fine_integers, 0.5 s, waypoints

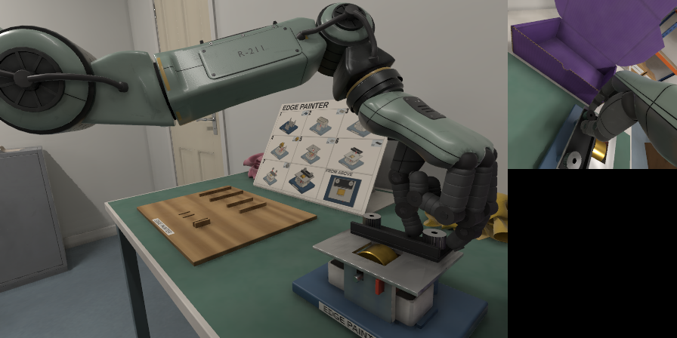R 673 -486 99, 0 2 -100, -15 -99 -2, 13, tips 22 34 148, 21 78 149, 9 53 84, -13 50 75. Camera 310 -566 251, 68 70 -20, 71 -70 -7
67307,-48607,9898,-31096,2287,74,1297,2167,3356,14831,2117,7828,14945,860,5298,8439,-1345,4998,7451

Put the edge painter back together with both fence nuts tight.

67316,-48623,9890,-31089,2288,71,0,620,4689,14757,3526,6569,14822,859,5293,8357,-1343,4997,7461
